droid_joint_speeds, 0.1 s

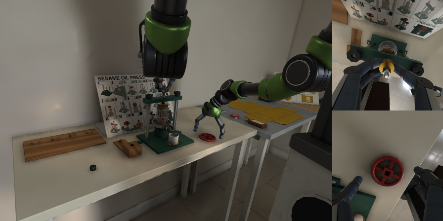R joints -3 13 62 37 -52 116, 575 -148 857, 0 0 -100, -65 -76 0, 113, tips 0 -66 146, 12 65 147, -12 65 147. L joints -9 21 87 29 -80 133, 619 81 1062, 0 1 -100, 53 -85 -1, 21, tips 0 19 144, 12 -19 146, -12 -18 146. Torso joints 816. Base. Camera -207 314 1242, 91 -27 -31, -26 -96 8

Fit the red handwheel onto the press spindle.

[0.00, 0.00, -0.01, 0.00, 0.00, 0.00, 0.10, 0.000, 0.000, 0.000, 0.000, 0.000, 0.000, 0.000, 0.000, 0.000, 0.08, 0.16, -0.25, 0.46, -0.52, -1.00, 0.95, 0.000, 0.000, 0.000, 0.000, 0.000, 0.000, 0.000, 0.000, 0.000, 0.000, 0.000, 0.000, 0.00]
